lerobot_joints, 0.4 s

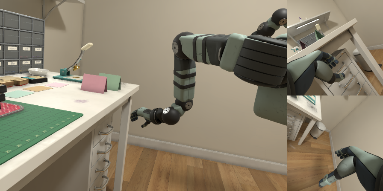R joints 165 55 45 125 68 -10 -27, 440 -272 927, 0 0 -100, 100 0 0, 81, tips 13 -10 103, 18 89 104, 3 90 105, -11 90 102. L joints 100 -8 18 97 58 60 61, 584 156 632, 59 -6 -81, -76 -37 -53, 34, tips 12 -16 105, 18 -62 105, 3 -63 106, -10 -63 102. Torso joints 530. Camera -184 706 954, 79 -57 -21, -56 -82 12
{"right_j1.pos": 164.9, "right_j2.pos": 55.0, "right_j3.pos": 45.2, "right_j4.pos": 124.8, "right_j5.pos": 68.2, "right_j6.pos": -10.1, "right_j7.pos": -26.6, "right_grip.pos": 100, "right_thumb_x.pos": 12.5, "right_thumb_y.pos": -10.4, "right_thumb_z.pos": 103.3, "right_index_x.pos": 17.7, "right_index_y.pos": 89.0, "right_index_z.pos": 104.3, "right_middle_x.pos": 3.3, "right_middle_y.pos": 89.6, "right_middle_z.pos": 105.3, "right_ring_x.pos": -10.5, "right_ring_y.pos": 89.9, "right_ring_z.pos": 102.2, "left_j1.pos": 100.0, "left_j2.pos": -7.8, "left_j3.pos": 17.6, "left_j4.pos": 97.2, "left_j5.pos": 57.9, "left_j6.pos": 60.4, "left_j7.pos": 61.0, "left_grip.pos": 42, "left_thumb_x.pos": 12.3, "left_thumb_y.pos": -16.2, "left_thumb_z.pos": 104.6, "left_index_x.pos": 17.6, "left_index_y.pos": -62.3, "left_index_z.pos": 105.4, "left_middle_x.pos": 3.5, "left_middle_y.pos": -62.5, "left_middle_z.pos": 105.5, "left_ring_x.pos": -10.4, "left_ring_y.pos": -63.4, "left_ring_z.pos": 102.2, "t1.pos": 529.8}

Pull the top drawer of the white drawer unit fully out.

{"right_j1.pos": 164.9, "right_j2.pos": 54.9, "right_j3.pos": 45.2, "right_j4.pos": 124.9, "right_j5.pos": 68.2, "right_j6.pos": -10.1, "right_j7.pos": -26.5, "right_grip.pos": 100, "right_thumb_x.pos": 12.5, "right_thumb_y.pos": -10.3, "right_thumb_z.pos": 103.3, "right_index_x.pos": 17.8, "right_index_y.pos": 89.0, "right_index_z.pos": 104.3, "right_middle_x.pos": 3.3, "right_middle_y.pos": 89.6, "right_middle_z.pos": 105.3, "right_ring_x.pos": -10.6, "right_ring_y.pos": 89.9, "right_ring_z.pos": 102.2, "left_j1.pos": 91.3, "left_j2.pos": -9.0, "left_j3.pos": 19.6, "left_j4.pos": 85.1, "left_j5.pos": 61.6, "left_j6.pos": 61.3, "left_j7.pos": 62.2, "left_grip.pos": 42, "left_thumb_x.pos": 12.2, "left_thumb_y.pos": -15.9, "left_thumb_z.pos": 104.4, "left_index_x.pos": 17.6, "left_index_y.pos": -62.5, "left_index_z.pos": 105.4, "left_middle_x.pos": 3.5, "left_middle_y.pos": -62.4, "left_middle_z.pos": 105.6, "left_ring_x.pos": -10.5, "left_ring_y.pos": -63.2, "left_ring_z.pos": 102.2, "t1.pos": 529.8}
